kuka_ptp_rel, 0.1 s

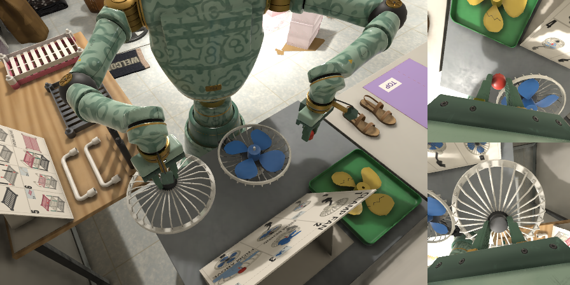R joints 86 27 -69 79 123 -130 65, 563 -168 248, 0 0 -100, 50 -87 0, 36. L joints 95 55 -94 113 118 -103 126, 444 256 192, 0 1 -100, 59 -81 -1, 28. Torso joints 324. Base. Camera 948 -54 875, -61 3 -79, 13 99 -7

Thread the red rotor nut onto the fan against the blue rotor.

R: PTP_REL {A1 0.01, A2 0.02, A3 -0.01, A4 0.06, A5 0.02, A6 0.00, A7 0.05}
R: GRIP(26.4)
L: PTP_REL {A1 0.74, A2 -3.29, A3 -1.04, A4 0.04, A5 -0.28, A6 0.58, A7 6.80}
L: GRIP(0.4)
